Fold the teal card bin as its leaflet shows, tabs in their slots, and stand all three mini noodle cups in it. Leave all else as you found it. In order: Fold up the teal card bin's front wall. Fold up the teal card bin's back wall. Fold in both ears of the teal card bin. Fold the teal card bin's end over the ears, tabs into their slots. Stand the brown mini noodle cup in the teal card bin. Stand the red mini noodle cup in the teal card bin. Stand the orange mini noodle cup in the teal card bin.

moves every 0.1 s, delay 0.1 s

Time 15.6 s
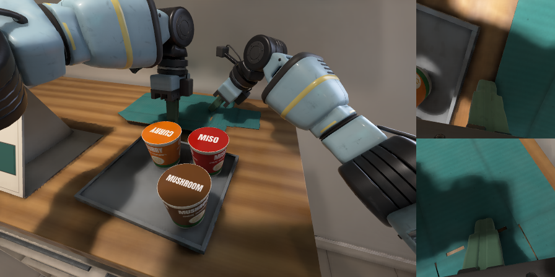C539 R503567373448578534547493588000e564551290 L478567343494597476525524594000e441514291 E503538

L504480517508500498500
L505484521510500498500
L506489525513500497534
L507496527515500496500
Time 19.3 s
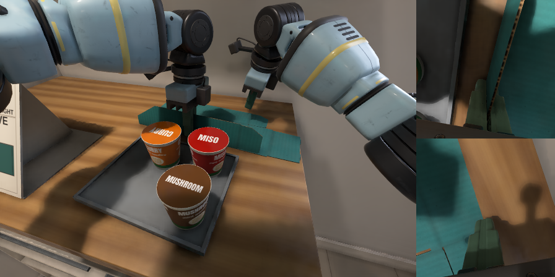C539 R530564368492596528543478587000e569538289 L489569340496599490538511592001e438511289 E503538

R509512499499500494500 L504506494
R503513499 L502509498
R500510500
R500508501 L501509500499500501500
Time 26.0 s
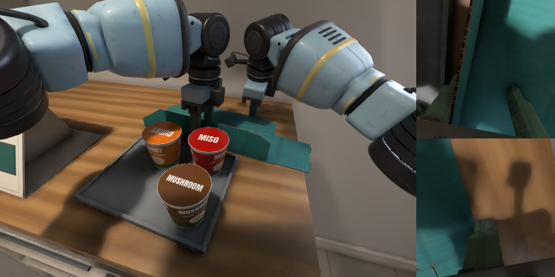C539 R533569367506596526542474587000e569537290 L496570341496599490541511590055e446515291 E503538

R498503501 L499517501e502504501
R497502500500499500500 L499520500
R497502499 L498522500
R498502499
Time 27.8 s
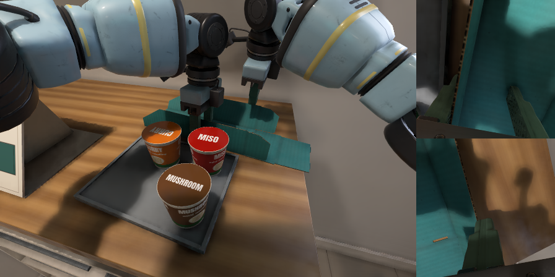C538 R530556360504597523541478589000e569529289 L496570341497600492541508591054e444513291 E503538

R493498488489500505540
R496494494492499504540
R500498500496500502540
R502507503500500500531
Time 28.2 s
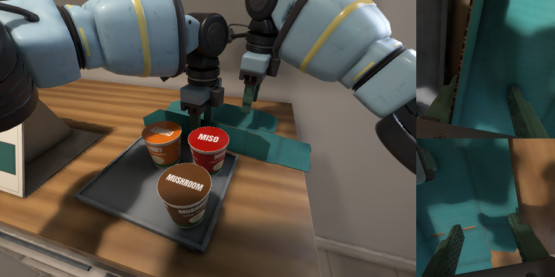C538 R526554352497600506541496591056e565528289 L496570341497600493541508591055e444513291 E503538

R503519501503500501500
R501527497506500503478
R497527489508500503500
R492521483509500502468
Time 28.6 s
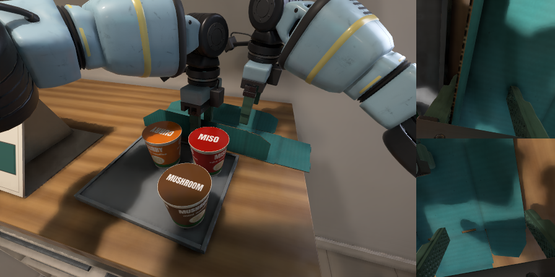C538 R527558351495600507541496591094e573534290 L496570341497600493541508591055e444513291 E503538

R492517486508501501500
R495516493506501500500e514511497
R498515498503500499500e508505498
R499513501
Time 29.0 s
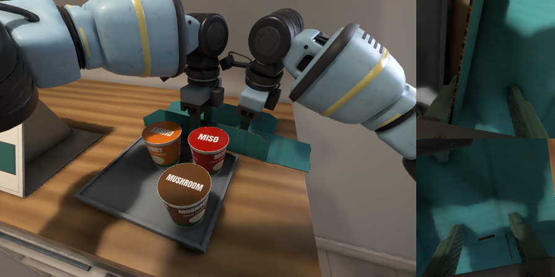C538 R524567344493597522542484589056e584543288 L496570341497600493541508591055e444513291 E503538

R500513502
R500513502
hold
hold
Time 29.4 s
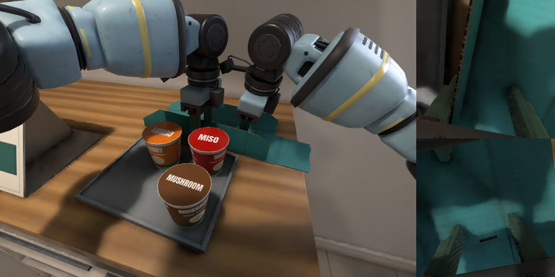C538 R524568344492597523542482589054e584543288 L496570341497600493541508591055e444513291 E503538

R500505502500500499490
R501496504500500499466
R507487519500500497500
R512481534499500494465
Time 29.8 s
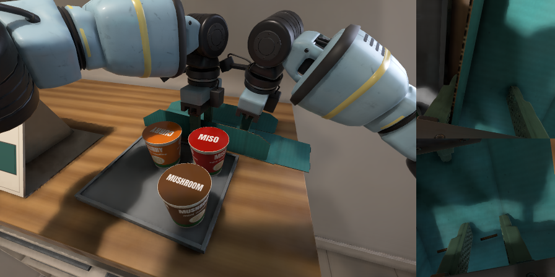C538 R524566345493597523542482589028e584542288 L496570341497600493541508591055e444513291 E503538

R514484541500500492500
R515489543501501492500
R516499540502501494500
R514507533502500497500
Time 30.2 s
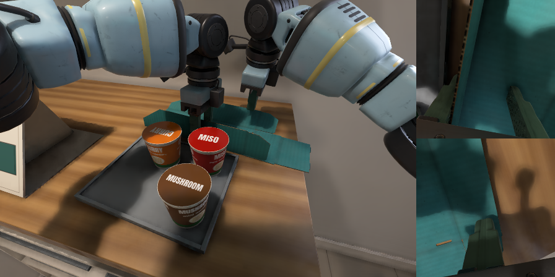C538 R530559361504597523541478588000e572533290 L496570341497600493541508591055e444513291 E503538

R509517522
R504523511499500500500
R500520503
R498509499
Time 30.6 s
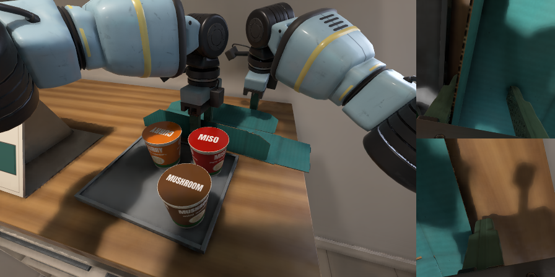C538 R533565367505597523541477588000e565533290 L496570341497600493541508591055e444513291 E503538

R497499497499500501500
R497492496498500501500
R496487493496500502500
R494485490494500503500
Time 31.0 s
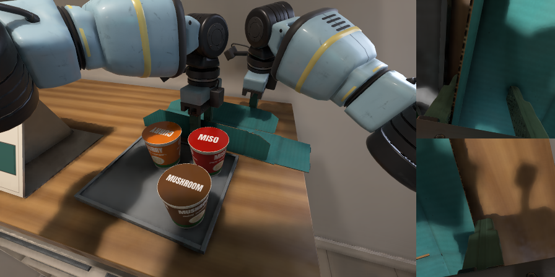C538 R532564365504598521541479589000e567534290 L496570341497600493541508591055e444513291 E503538

R492485485492499503500
R490486482492499503534
R490492481492500504500e502495500
R491496483493500504540e505496500
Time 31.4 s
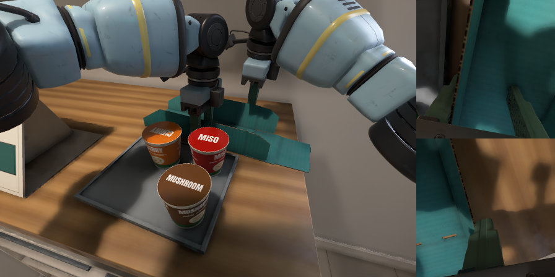C538 R528557357499599511541490591004e565530290 L496570341497600493541508591055e444513291 E503538

R493496488493500503540
R496492493494500502540
R499496498497500501540
R502506503500500500539
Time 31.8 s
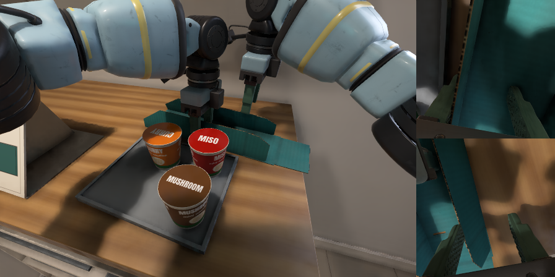C538 R526554352496600503541499591062e565529289 L496571341497600493541508591055e444514291 E503538

R503519503503500501500
R501527498506500503486
R497527490508500503500
R493521484509500502466
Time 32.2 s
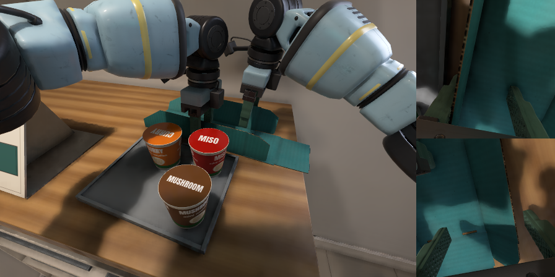C538 R526561351494599508542495591090e573535290 L496571341497600493541508591055e444514291 E503538

R491519484508500500500
R494520491506500500500
R497516498504500500500
R500514501
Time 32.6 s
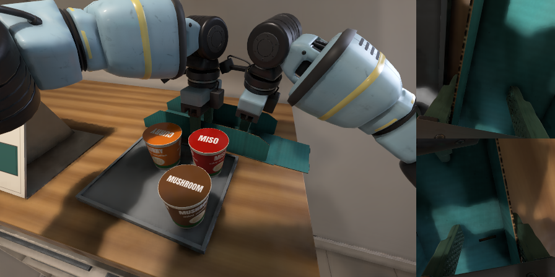C538 R524568344493597522542483589056e583544288 L496571342497600493541508591055e444514291 E503538

R500513502
R500513502
hold
hold
L499510500
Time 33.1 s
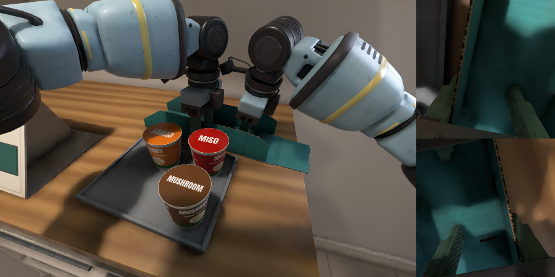C538 R524568344492597523542482589055e584545288 L496571342497600493541508591055e444514291 E503538

L498498501496500502500
L494487505502500499500
L488476510509500496512
L484470514514500494500
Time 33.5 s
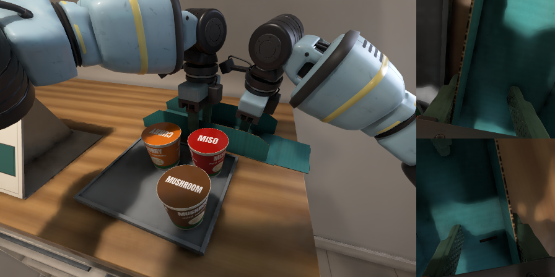C539 R523568344491597522542483589056e584544287 L494567342498600495542505591056e443513290 E503538

L484472517515500493534
L488480519513500493500e474493495
Re502502500 L494489519510500495528e485500498
L500497517506500498500
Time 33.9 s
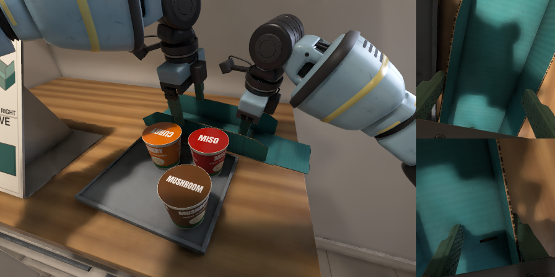C539 R524568344491597522542483589055e584544288 L489556349507599516541483590099e431505287 E503538

L503501513
R500506501 L503511508499500501500
R501500501500500499508 L501519504496500502500
R503495498496499499500 L500525501493500503500
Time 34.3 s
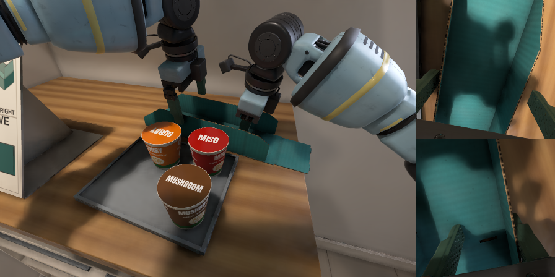C539 R523568344492597522542483589056e584543287 L489557353508598518541480589110e432507288 E503538

R505492495491499499512e495487501 L500527498490500504500
R507487494487500500500e494480500 L499527498489500505500
R509485493485500501510e493476500 L500524499490500505500
R509483492484499501500e491477499 L500521500494500503500
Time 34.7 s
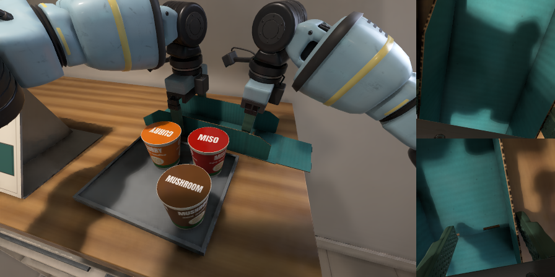C539 R526563341492599507542497591079e582538287 L489567352502600503541496591110e438514291 E503538

R509484492484499501513e488480500 L500523499497500501490
R509486490486499501500e493481499 L499510500
R511488488489499500514e501483497
R514493487493500500500e512490496
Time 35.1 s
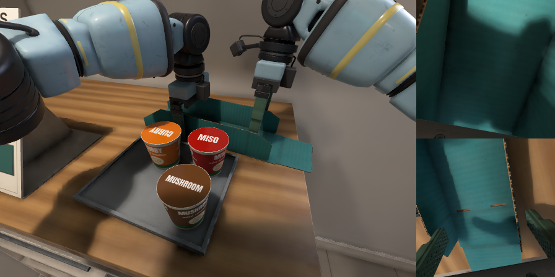C539 R530556337491599485540517590103e579528287 L489570352500600499542501591108e442517292 E503538

R513496488e519492494 Le498501501
R509500492
L499509501500500500490
hold
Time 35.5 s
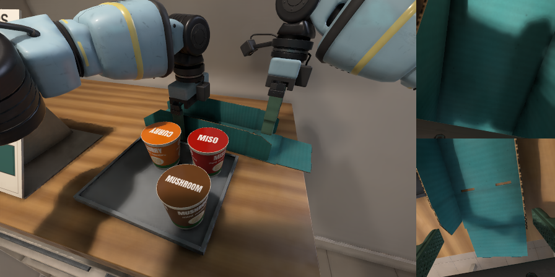C539 R535555332491598481540521589110e584526285 L489571352500600499542501591108e442518292 E503538

hold
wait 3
R499500500
hold
hold
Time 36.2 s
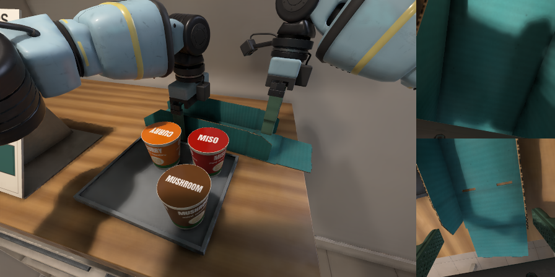C539 R534555332491598481540521589110e584526285 L489571352500600499542501591107e442518292 E503538

hold
R501501498
R501502494501500499500e509495496
R500506494505500497500e514493493
R499511496510500496500e517496493
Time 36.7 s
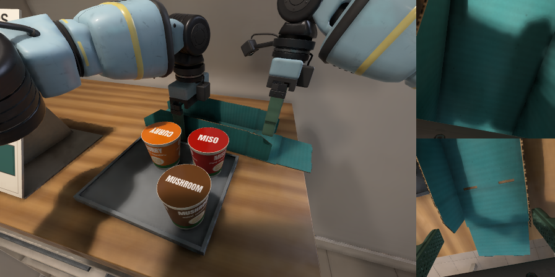C539 R535555331492598482540520589110e586525284 L489571352500600499542501591107e442518292 E503538

R500522500512500495500e516502495
R500529503512500494460
R499524505507500496460
R497512506502500499460
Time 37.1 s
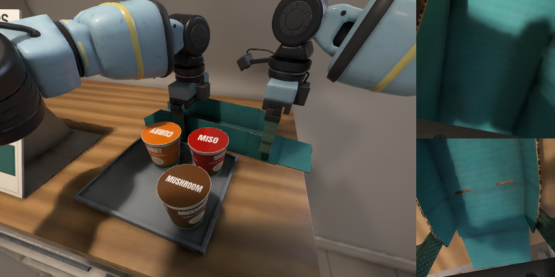C539 R535563330499600498541502591109e592525282 L489571352500600499542501591107e442518292 E503538

R495505506500500500460
R494503506499500500490
R494502505499500500490
R494501504500500500460
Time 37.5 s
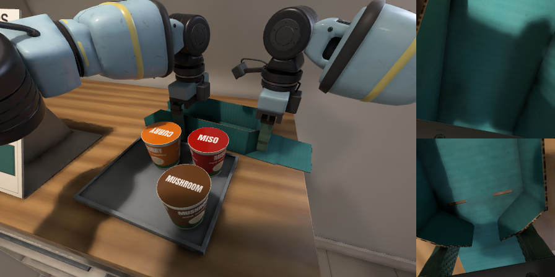C539 R533566332500600500541500591069e591526283 L489571352500600499542501591107e442518292 E503538

R496499503500499500490
R497498502500500500475
R491494505
R483489509
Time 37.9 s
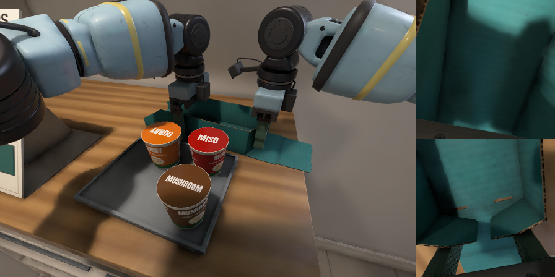C539 R532566333500600500541500591055e589526284 L489571352500600499542501591107e442518292 E503538

R476485512
R474485512
R478490510
R485496508500500500540
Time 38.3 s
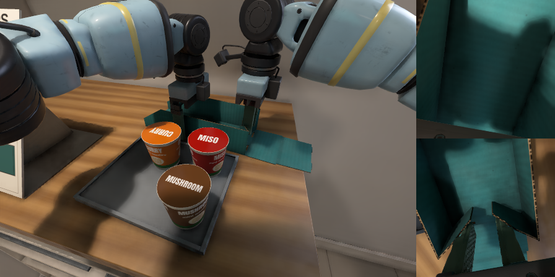C539 R523560337500600500541500591026e578523286 L489571352500600499542501591107e442518292 E503538

R492502505500500501540
R497504503500500501540
hold
hold
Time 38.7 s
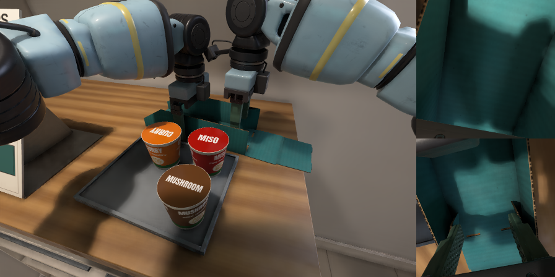C539 R518560339499600500541500591063e573523287 L489571352500600499542501591107e442518292 E503538

hold
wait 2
R500496501500500499497
R501488501500499499490e497489497
R504479499500494499500
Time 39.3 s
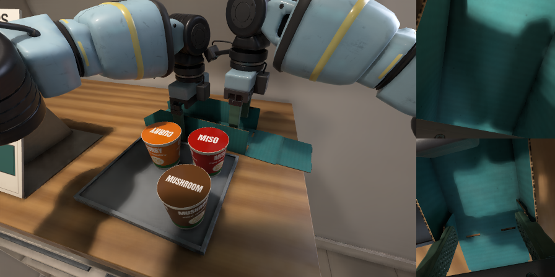C539 R518560339499600500541500591072e572523287 L489571352500600499542501591108e442518292 E503538

R510478496500487499486
R523486490498474498500
R536495485497462496484e532491491
R544503482495455495500e538494489
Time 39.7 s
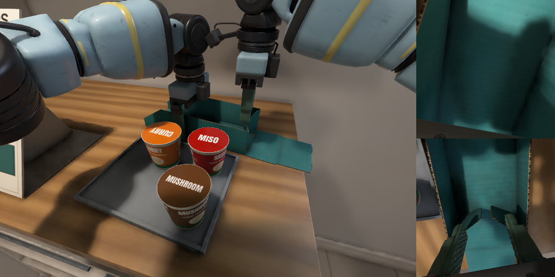C539 R524551336502600499521500598048e575518285 L489571352500600499542501591107e442518292 E503538

R545505480494453496483e539494487
R546507480492451497500e539496485
R546506480492451497488e537498484
R543508481491454497500e534502484
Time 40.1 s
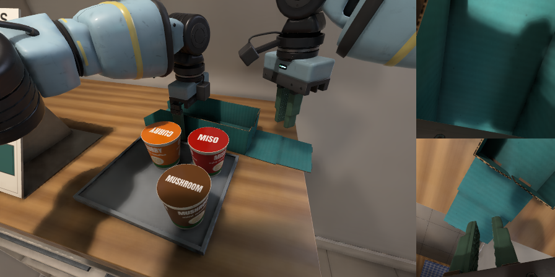C539 R543553328510599495455509589017e592516279 L489571352500600499542501591107e442518292 E503538

R539511483491458497495e529500484
R529519488493469498500e523502487
R517528493496482499500e516510494
R507533498497492500500e510514499
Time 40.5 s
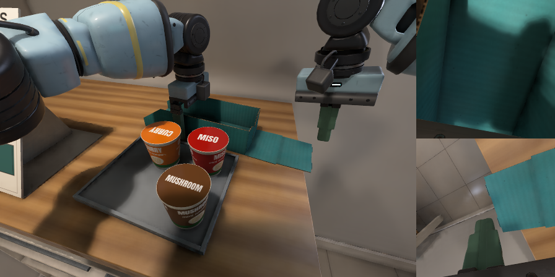C539 R559558320518598492414519547000e605516273 L489571352500600499542501591107e442518292 E503538

R502530500499498500500e505511501
R500522501e503508501
R500513501
hold
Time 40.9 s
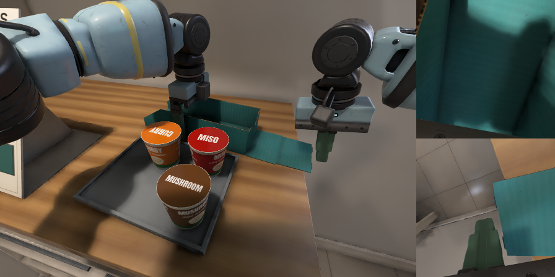C539 R561570319519598491411521540000e608521273 L489571352500600499542501591107e442518292 E503538

hold
R499500502
hold
hold
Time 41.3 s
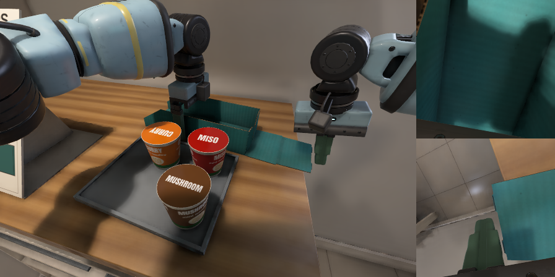C539 R561571319519598492411520540000e608522273 L489571352500600499542501591107e442518292 E503538

R497501502
R494501503
R494501504
R496500503
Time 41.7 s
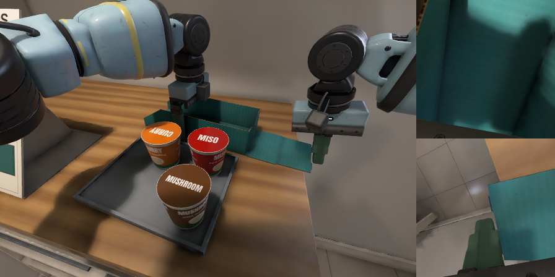C539 R560571319519598492411520540000e607522274 L489571352500600499542501591107e442518292 E503538

R497496502
R497492502
R495486503
R493482504
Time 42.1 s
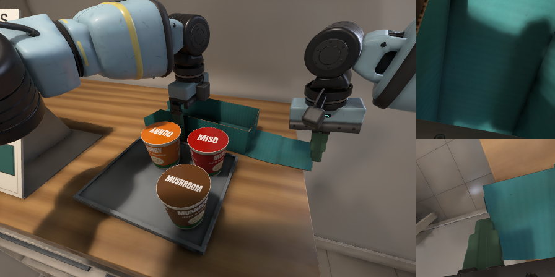C539 R559570320519598491411521541000e606521274 L489571352500600499542501591107e442518292 E503538

R490482506501500503500
R487483507503500506500
R482485509505500511500
R478490511506500514500
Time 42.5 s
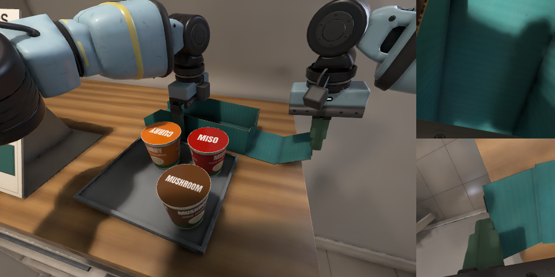C539 R556562321515599493410517541000e604519275 L489571352500600499541501591107e442518292 E503538

R472500514507500516500e503503499
R471509515507500516500e503508501
R482513510
R495517504501500502500
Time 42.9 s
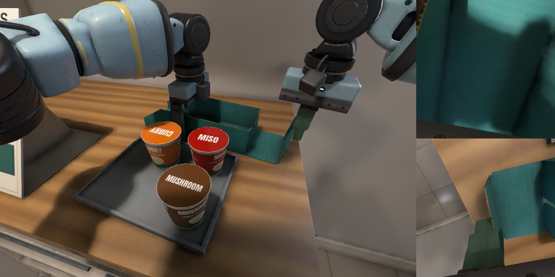C539 R546560326494600502409494541000e605520274 L489571352500600499542501591107e442518292 E503538

R502520500499500497500
R504520498498500495500
R503517499498500496500
R501511501499500497500
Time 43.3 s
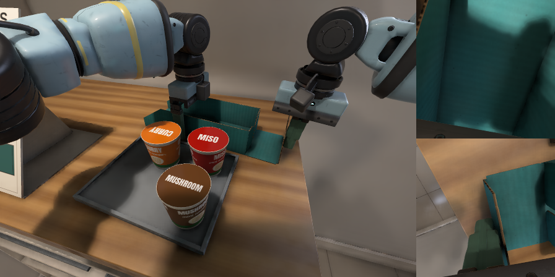C539 R545566326495600502409494541000e605523275 L489571352500600499542501591107e442518292 E503538

hold
R499502501
hold
hold
R496502503
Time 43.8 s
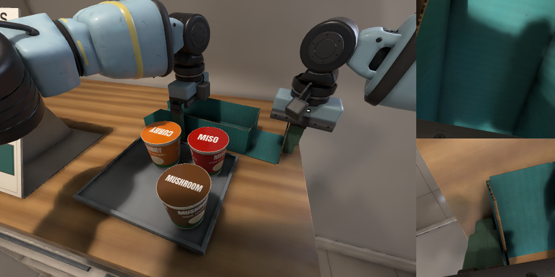C539 R546570326498600501409498541000e605524276 L489571352500600499541501591107e442518292 E503538

R493501504
R493495504
R494488504
R491479505501500503500
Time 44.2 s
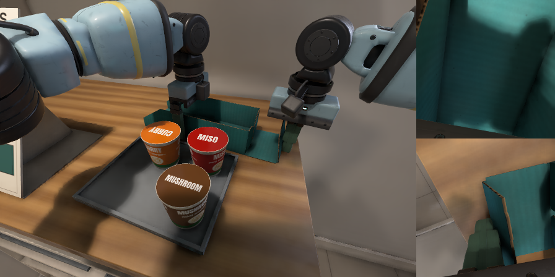C539 R544568327499600501409499541000e603524277 L489571352500600499541501591107e442518292 E503538

R487474506502500505520e493487500 L500509501500500500508
R485474507503500506500 L501506501
R485478507503500506540 L501504502
R484486508502500506528
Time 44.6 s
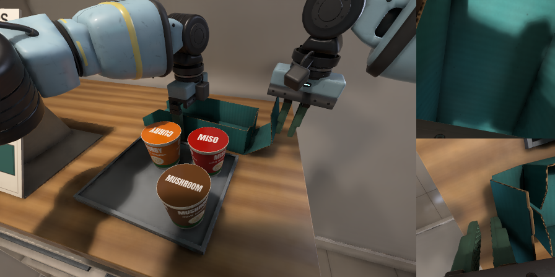C539 R541557329493600503409492541023e601519277 L489571352500600499541501591108e442518292 E503538

R486489508
R486493508501500502500
R485497508
R488501506499500499500
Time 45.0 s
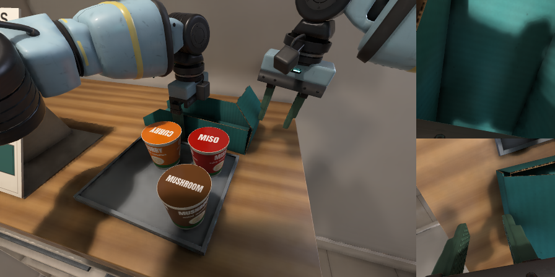C539 R534553331489599505410488541042e597518278 L489571352500600499541501591108e442518292 E503538

R492504504498500496500
R494507503498500496500
R495509503498500496500
R497510502498499497500
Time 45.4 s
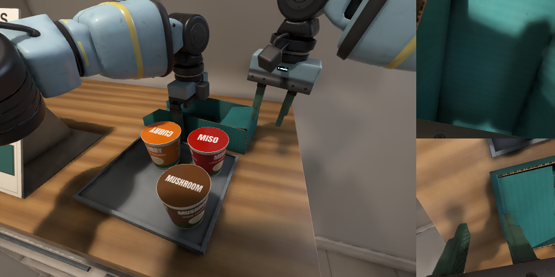C539 R532554333493600503409493542041e591517281 L489571353500600499541501591108e442518292 E503538

R498509501499499497511
R500504500499500497500
R500499500499500498507e497495499
R496500502501499504500e504498498
